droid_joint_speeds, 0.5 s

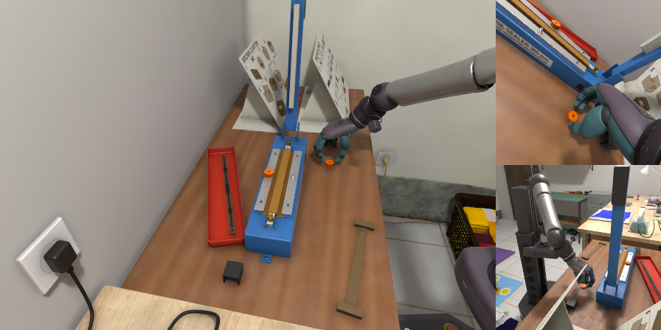R joints 80 28 18 95 36 38 -77, 366 -432 31, 3 -1 -100, 97 -23 4, 31, tips 16 24 124, 23 70 125, 6 69 126, -10 40 66, -21 39 60. Torso joints 515. Base. Camera 607 360 596, 1 -81 -59, -100 1 -4

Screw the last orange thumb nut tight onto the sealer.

[0.01, 0.03, 0.01, 0.02, 0.02, -0.04, -0.05, 0.68, 0.000, 0.000, 0.000, 0.000, 0.000, 0.000, 0.000, 0.000, 0.000, 0.000, 0.000, 0.000, 0.000, 0.000, 0.000, 0.000, 0.000, 0.000, 0.000]
